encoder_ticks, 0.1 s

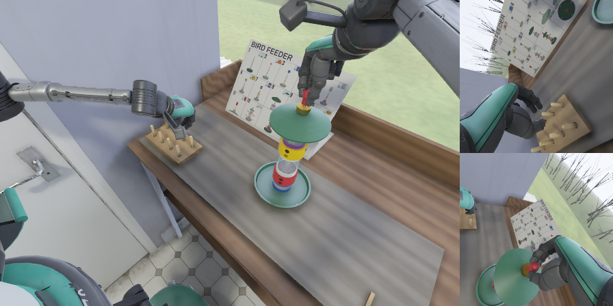R joints 120 22 -103 67 115 -61 1, 584 -11 1287, 0 2 -100, 73 69 1, 12, tips 15 32 124, 23 60 125, 7 59 126, -11 43 56, -22 42 51. L joints 90 72 -92 123 46 -80 48, 468 314 1084, 0 38 -92, -100 0 0, 18, tips 15 -30 125, 23 -63 125, 6 -63 125, -10 -40 66, -21 -39 60. Torso joints 366. Base. Camera 200 -159 1538, 48 47 -74, 69 -73 -1
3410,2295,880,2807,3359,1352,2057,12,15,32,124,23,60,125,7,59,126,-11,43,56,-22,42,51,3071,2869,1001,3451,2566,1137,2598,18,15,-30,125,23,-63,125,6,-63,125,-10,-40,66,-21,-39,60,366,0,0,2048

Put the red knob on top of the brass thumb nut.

3412,2291,879,2803,3358,1347,2056,14,15,31,124,23,62,125,7,61,126,-11,43,56,-21,41,52,3071,2869,1001,3451,2566,1137,2598,18,15,-30,125,24,-63,126,6,-63,125,-10,-40,66,-22,-39,60,366,0,0,2048
